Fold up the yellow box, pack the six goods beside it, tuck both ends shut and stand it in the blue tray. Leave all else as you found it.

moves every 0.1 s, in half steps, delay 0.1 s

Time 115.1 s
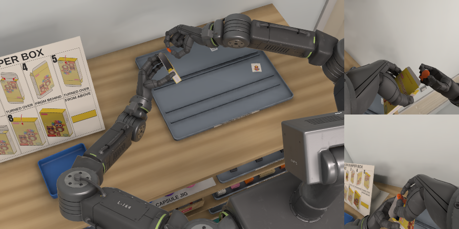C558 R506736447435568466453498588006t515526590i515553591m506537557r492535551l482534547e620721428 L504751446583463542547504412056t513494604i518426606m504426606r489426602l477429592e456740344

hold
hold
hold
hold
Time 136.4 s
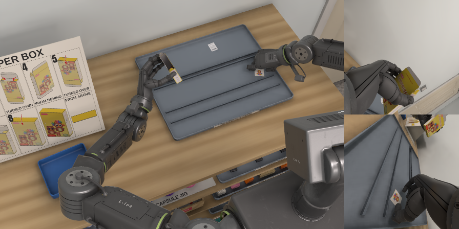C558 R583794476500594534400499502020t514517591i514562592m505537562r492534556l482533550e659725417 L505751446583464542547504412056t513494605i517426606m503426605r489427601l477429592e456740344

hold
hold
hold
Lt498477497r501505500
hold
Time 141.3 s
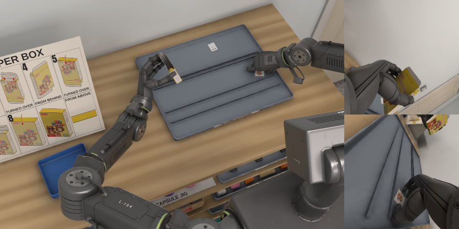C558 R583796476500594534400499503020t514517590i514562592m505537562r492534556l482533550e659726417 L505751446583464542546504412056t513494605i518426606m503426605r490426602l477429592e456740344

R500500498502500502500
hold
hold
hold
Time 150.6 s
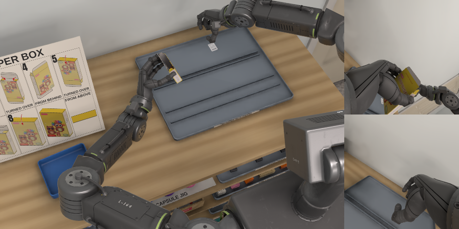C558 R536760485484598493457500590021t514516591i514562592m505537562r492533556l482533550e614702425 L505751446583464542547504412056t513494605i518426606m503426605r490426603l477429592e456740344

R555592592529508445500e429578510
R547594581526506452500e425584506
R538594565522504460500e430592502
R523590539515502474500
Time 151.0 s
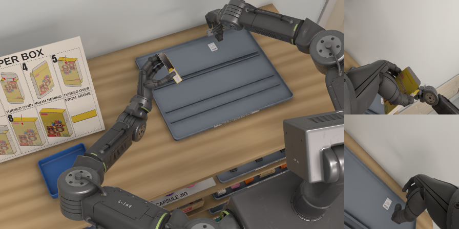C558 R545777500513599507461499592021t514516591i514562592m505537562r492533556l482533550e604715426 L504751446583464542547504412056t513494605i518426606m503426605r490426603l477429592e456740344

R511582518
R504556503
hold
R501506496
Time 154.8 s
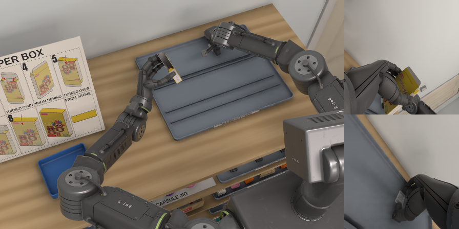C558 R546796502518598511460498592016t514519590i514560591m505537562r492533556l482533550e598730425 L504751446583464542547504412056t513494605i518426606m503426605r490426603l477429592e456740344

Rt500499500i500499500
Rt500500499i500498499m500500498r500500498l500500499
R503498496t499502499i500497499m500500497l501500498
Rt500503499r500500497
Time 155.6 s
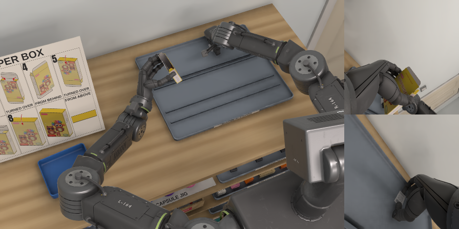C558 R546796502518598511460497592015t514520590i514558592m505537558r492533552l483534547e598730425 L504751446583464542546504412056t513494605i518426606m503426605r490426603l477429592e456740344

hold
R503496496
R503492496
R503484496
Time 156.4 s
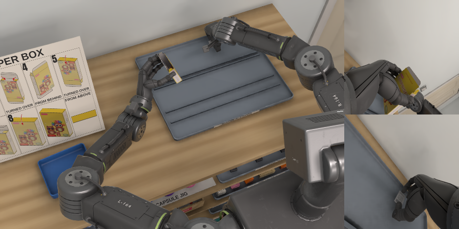C558 R545789502514599509460498591015t514520590i515558592m505537558r492534552l482534547e601727426 L504751446583464542546504412056t513494605i518426606m503426605r490426603l477429592e456740344

R466372424476496548500e583434504
R452384403475494552500e575444501
R447388396473494554500
R446392393473494554500
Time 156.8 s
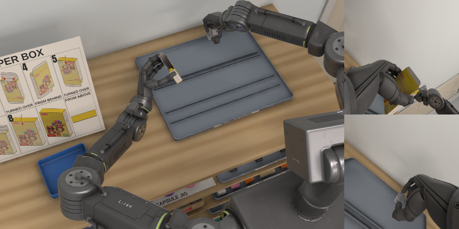C558 R537765487483598494458498591015t514520590i515558592m505537558r492534552l482534547e618713427 L504751446583464542546504412056t513494605i518426606m503426605r490426603l477429592e456740344

R445392395473496554500
R445392395473496552500
R443394395473494552500e536486493
R441398395473494554500e525490495
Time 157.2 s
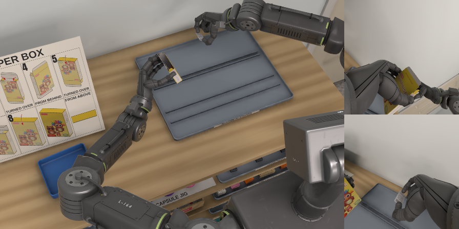C558 R528749471458589481456499590015t514520590i515558592m505537558r492534552l482534547e626710427 L505751446583464542546504412056t513494605i518426606m503426605r490426603l477429592e456740344

R433408395473494556500e513498498
R414442401473494556500e485514505
R399478413473494554500
R418502439480496539500
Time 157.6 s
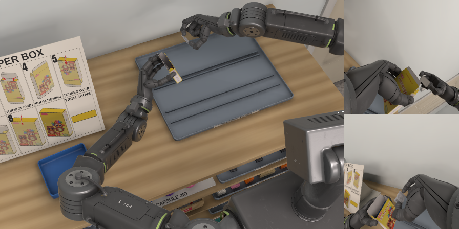C558 R515735453434568467454498589015t514520590i515558592m505537558r492534552l482534547e629709426 L505751446583464542546504412056t513494605i518426606m503426605r490426603l477429592e456740344

R453504468487498522500
R486500487
hold
hold
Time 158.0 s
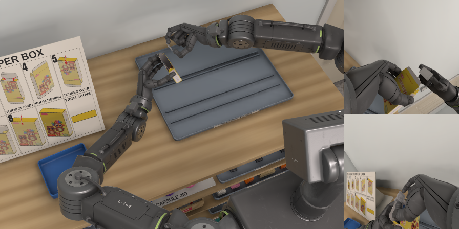C558 R507735448426556462453499588015t514520590i515558592m505537558r492534552l482534547e624713427 L504751446583464542546504412056t513494605i518426606m503426605r490426603l477429592e456740344

hold
hold
R487514493
R476526487
R470538486502498500500
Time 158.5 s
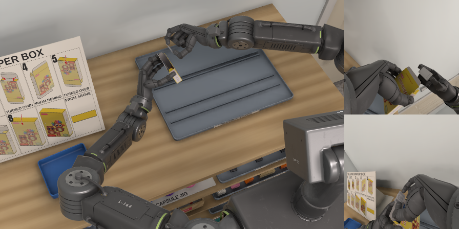C558 R506736447427556461453499588015t514520590i515558592m505537558r492534552l482534547e623713427 L504751446583464542547504412056t513494605i518426606m503426605r490426603l477429592e456740344

R476538489
R489538494
R500532498
hold
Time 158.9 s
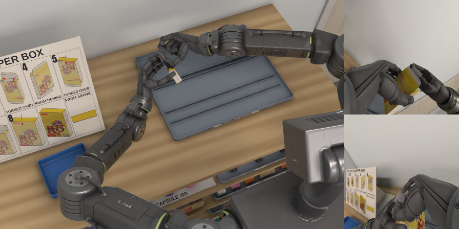C558 R502743446427556461452498588015t514520590i515558592m505537558r492534552l482534547e619716428 L504751446583464542547504412056t513494605i518426606m503426605r490426603l477429592e456740344

R504508499
hold
hold
hold
R500500500i500497499r499500499
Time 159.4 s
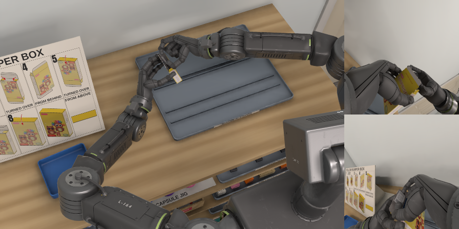C558 R502745446427556461452498588015t514520590i515558592m505537558r492534552l482534547e620718428 L504751446583464542547504412056t513494605i518426606m503426605r490426603l477429592e456740344

R499498504t499498501i499500500m500500501r499500500
R497498505t499492502i499508501m500500503r500500502l500499502e488492500
R497498505t499489503i499513502m500500504r500501503l500499503
R497498505t499490502i499512502r500500503
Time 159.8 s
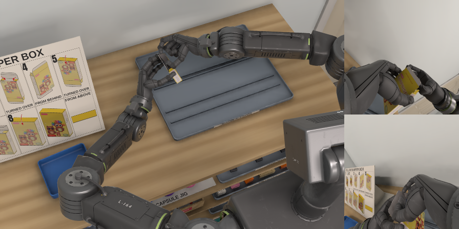C558 R502745447427556461452498588021t514516592i514562592m505536560r492534553l482533548e619718428 L504751446583464542547504412056t513494605i518426606m503426605r490426603l477429592e456740344

R497498505t499494501m500500502
R499498506l500500501
R499498506
R499498504
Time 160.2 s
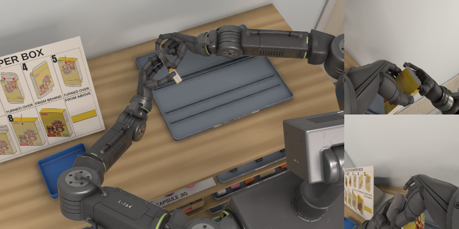C558 R501745448427556461452498588034t512508593i513571594m505536562r492534555l482533550e618717428 L504751446583464542547504412056t513494605i518426606m503426605r490426603l477429592e456740344

R502496500
R520478504
R540456512
R576432519
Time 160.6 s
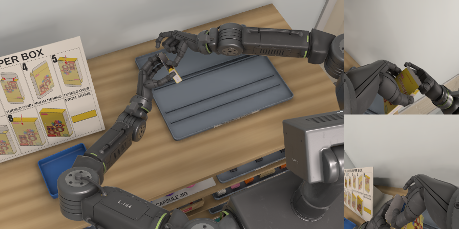C558 R502743450427556461452498588034t512507593i513571594m505536562r492534555l482533550e618717428 L504751446583464542547504412056t513494605i518426606m503426605r490426603l477429592e456740344

R596426519
R579442512
hold
R513492498
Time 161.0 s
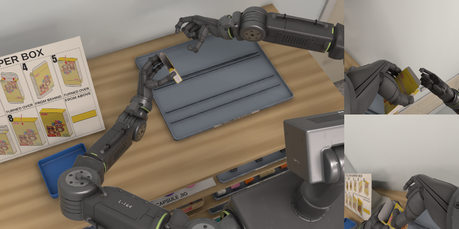C558 R516732453426556462452498588034t512507593i513571594m505536562r492534555l482533550e631714426 L505751446583464542546504412056t513494605i518426606m503426605r490426603l477429592e456740344

hold
hold
hold
R503498496
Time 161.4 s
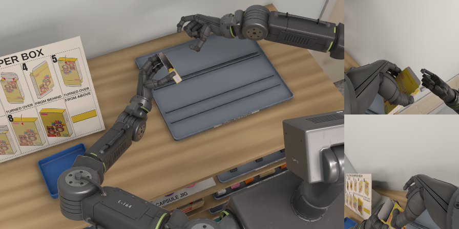C558 R516732453427556461452498588034t512507593i513571594m505536562r492534555l482533550e631714426 L504751446583464542547504412056t513494605i518426606m503426605r490426603l477429592e456740344

Rt500499502i500502503m500500503
Rt501494507i502508508m499504519
Rt502488510i503514510m499524537
Rt501485507i504514506m500544537
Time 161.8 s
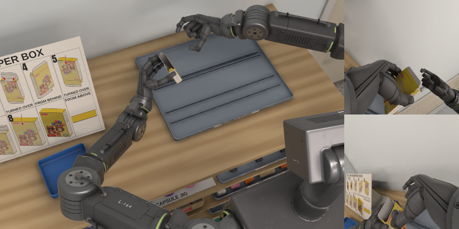C558 R516732453427556461452498588041t513504598i514578600m504537574r492534555l482533550e631714426 L504751446583464542547504412056t513494605i518426606m503426605r490426603l477429592e456740344

Rt501489503i505506503m501545523
Rt499495501i502502501m501528507
Rt499498500i503501500m501516500
Rt499499500
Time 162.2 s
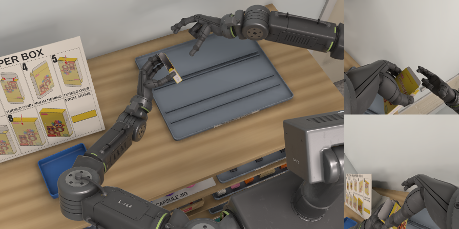C558 R516732453427556461452498588081t513490604i518588605m505583606r492534555l482533550e631714426 L504751446583464542547504412056t513494605i518426606m503426605r490426603l477429592e456740344

hold
hold
hold
Rt500502501i500497501m500496501 L534464492498514520500m501507499r500503499
Rt500504501i500495500m500494500 L568432485496528542500
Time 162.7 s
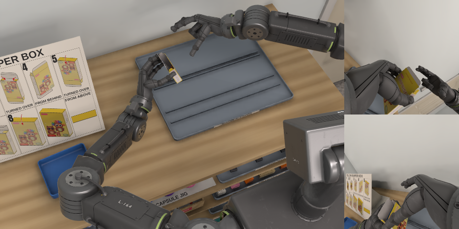C558 R516732453427556461452498588081t513490603i520588605m506590605r492534555l482533550e631714426 L504751446583464542547504412056t513494605i518426606m503426605r490426603l477429592e456740344

Rt500504501i500496500 L586416476492534560500
R505494495t500505501m500495500 L582426469487530567500
R513478478505500495500i500501499 L562448463482522570500
R521464457512500490500i500503498e521454488 L541470457478514569500
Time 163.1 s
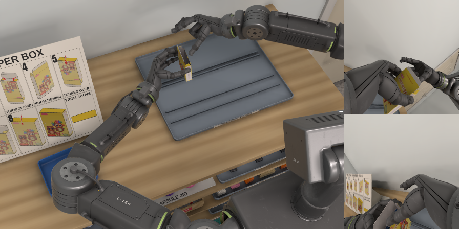C558 R516732453427556461452498588075t513494605i520580607m505583605r492534555l482533550e631714426 L517740443596491528529511405056t513494605i518426606m504426605r489426602l477429592e454726344

R534466429520500483500i500507498e534446482 L511492453474502568500
R540482412524500480500t500504501i500505499m500498500r500500499l500500499e539450479 L483504452472490568500
R518502408522498480500r500500497l500500498e517466487 L449514449471474564500
R492516419519498485500l501500498e486478497 L426518451473466556500
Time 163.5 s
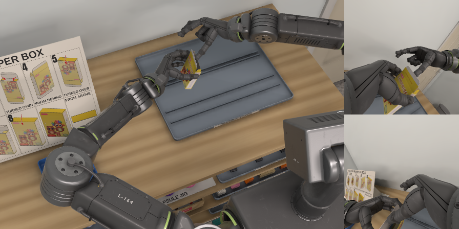C558 R521727444431565467452493587072t513497605i519582606m505581605r492534555l482533550e637706424 L521739435592533523522506403056t513494605i518426606m504426605r489426602l477429592e455705339

R480516447t500498499i501499499m500501500r500500501l501500501 L436516463482472537500
Rr500500503
R495502493i500498499 L489504494496496507500
Rt500502500i500501500m500499500r500500501
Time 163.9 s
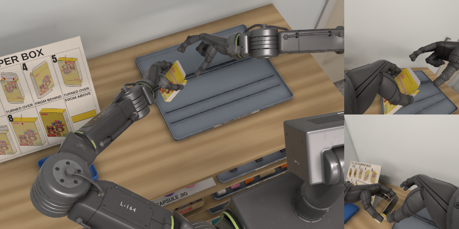C558 R520730434436572473451489586071t513498605i520582606m505581605r492534554l482533549e635703423 L510742429576557531537501407056t513494605i518426606m504426605r489426602l477429592e455694330

Rt500499500i499500500m500501500
Rt500499500i500499500
Rt500499500i500499500m500501500
hold
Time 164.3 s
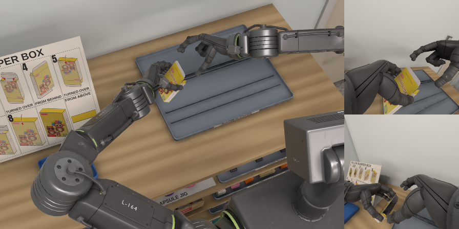C558 R520730433436572472451489586072t513497605i520581605m505582605r492534555l482533550e635703423 L510742429575558530537501407056t513494605i518426606m504426605r489426602l477429592e456693330

hold
R502500498
hold
L502500498
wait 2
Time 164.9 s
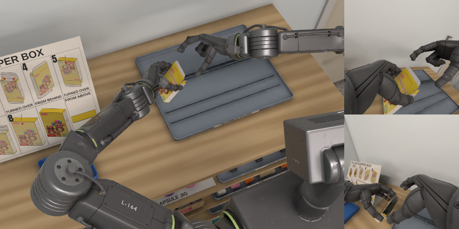C558 R520730434436572472451489586072t513497605i520582606m505582605r492534555l482533550e635703423 L510742429575558530537501407056t513494605i518426606m504426605r489426602l477429592e456693330

Lt501477497m500507499r500504500
R499502496501500496500
R485518491507500487500
R473534484511500476500
R465542483513500476500
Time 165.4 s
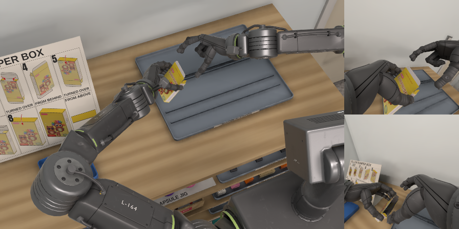C558 R519731433438573473450490586072t513497605i520582606m505582605r492534555l482533550e634703424 L510743429575558530537501407056t513494605i518426606m504426605r489426602l477429592e456693330

R469538484510502482500
R482524490
hold
R500502498
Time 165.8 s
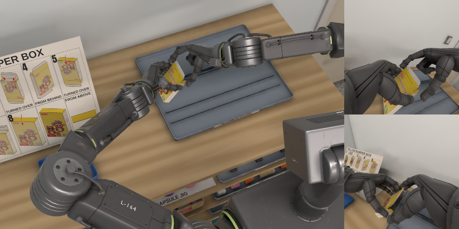C558 R514738431447582478450490586072t513497605i520582606m505582605r492534555l482533550e625701424 L509743429575558530537501407056t513494605i518426606m504426605r489426602l477429592e456693330

R502500498500500500500t500502500i500498500m500498500
Rt500507500i500492500m500492500
Rt500511500i500489500m500488500
Rt500510500i500489500m500488500
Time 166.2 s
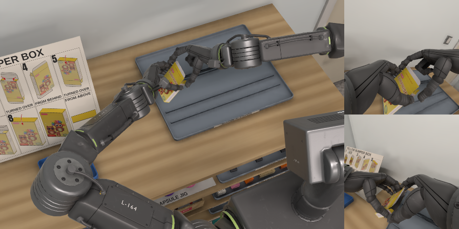C558 R514738431447582478450490586067t513500605i520579606m505579605r492534555l482533550e625702424 L510743429575558530537501407056t513494605i518426606m504426605r489426602l477429592e456693330

Rt500510500i500489500m500493500
Rt500503500i500496500m500495500
Rt500503500i500496500m500500499
Rt500499500i500499500m500499500 L502498498
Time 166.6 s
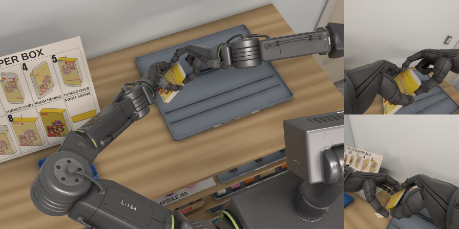C558 R514738431447582478450490586046t513510605i520567606m505570606r492534555l482533550e625701424 L510743429575558530537501407056t513494605i518426606m504426605r489426602l477429592e456693330

Rt500503499i500498499m500497499r500500499l500500499
Ri500498500r500500497l500500498
R503500496500500502500
R502500498495500513500l500500498
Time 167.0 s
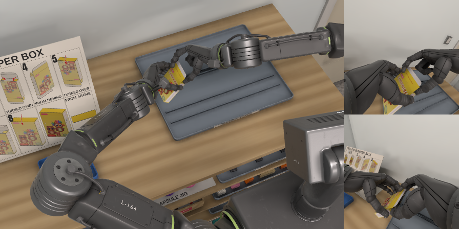C558 R514738431447582478450490586045t513510604i520565605m505569605r492534554l482533549e625701424 L510743429575558530537501407056t513494605i518426606m504426605r489426602l477429592e456693330

R504502499488500528500t500502500r500501498
R506504501484500540500l500501498e539558510
R510506502481500543500
R510508502483498544500
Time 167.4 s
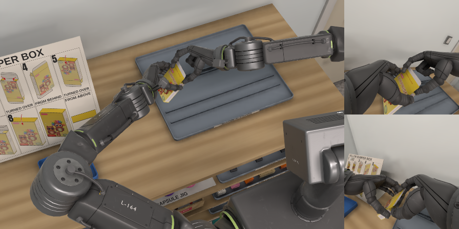C558 R514738431435571473452488587043t513510604i520564606m505567605r492535551l482534547e630710426 L510743429575558530537501407056t513494605i518426606m503426605r489426602l477429592e456693330

R508508500483498544500
R508510500483500544500
R508510500481500543500
R508510502484500542500
